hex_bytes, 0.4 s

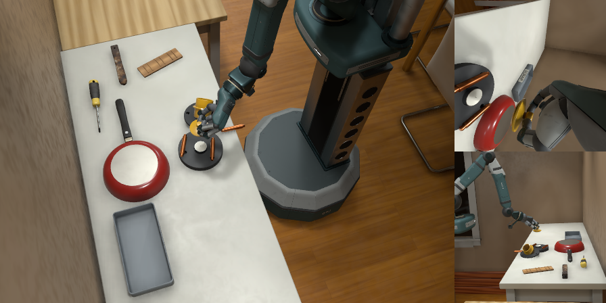R -71 1144 744, -82 57 -1, 1 0 -100, 5, tips 18 31 107, 20 57 110, 7 45 63. Base. Camera 1293, 1 87 50, 100 -2 0

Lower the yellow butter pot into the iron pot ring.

82389D8417EC7FC7F2FFF800800800800800800800800800800800800
